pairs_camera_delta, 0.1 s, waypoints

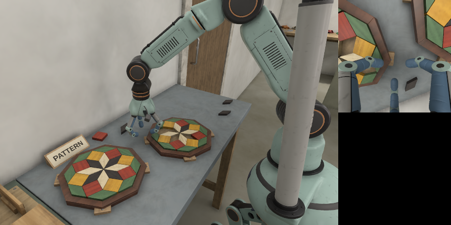R -100 73 830, -1 86 52, -98 -11 16, 53, tips 0 -34 135, 29 17 135, -30 17 136. Base. Camera 525, 3 -87 -49

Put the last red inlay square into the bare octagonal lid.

position x=-33 y=-3 z=+2 rotation rx=-0.3 ry=+5.0 rz=+4.1 grip=-1 thumb thumb_x=+0 thumb_y=+0 thumb_z=+0 index index_x=+0 index_y=+0 index_z=+0 middle middle_x=+0 middle_y=+0 middle_z=+0 | base forward=+0 left=+0 turn_left=+0.0
